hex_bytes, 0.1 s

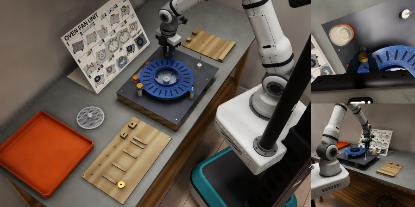R 56 1040 1096, 0 100 0, 71 0 -71, 23. Base. Camera 1170, 0 79 61, 100 0 0

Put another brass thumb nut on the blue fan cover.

8008008008017FEA9FDF4800800800
